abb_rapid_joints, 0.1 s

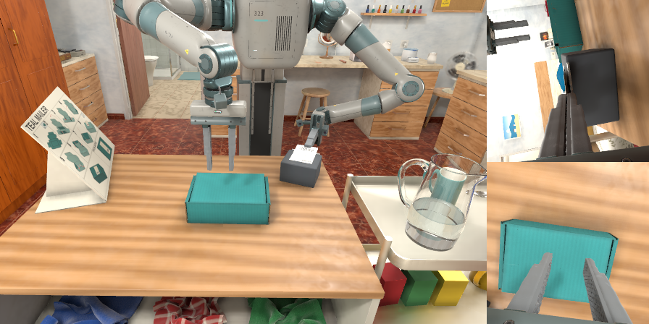R joints 98 31 -116 81 101 -70 53, 698 -229 172, -1 0 -100, -12 -99 0, 44. L joints 41 45 -120 127 -70 -75 17, 420 96 84, 87 -48 -12, -10 5 -99, 0. Torso joints 708. Base. Camera 1388 -241 547, -88 9 -47, 10 100 1
T_ROB_R: MoveAbsJ [98.3,31.0,-116.2,80.6,101.3,-69.9,52.8], vmax, fine, tool0;
T_ROB_R: g_MoveTo 44.3;
T_ROB_L: MoveAbsJ [40.7,45.2,-119.8,127.2,-69.6,-75.3,16.8], vmax, fine, tool0;
T_ROB_L: g_MoveTo 0.1;
Set_torso [707.6];
Set_base [0.0,0.0,0.0];

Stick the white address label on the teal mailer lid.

T_ROB_R: MoveAbsJ [98.3,31.0,-116.1,80.4,101.5,-70.1,52.5], vmax, fine, tool0;
T_ROB_R: g_MoveTo 41.3;
T_ROB_L: MoveAbsJ [43.3,44.8,-119.0,133.4,-65.0,-76.7,11.1], vmax, fine, tool0;
T_ROB_L: g_MoveTo 0.0;
Set_torso [706.4];
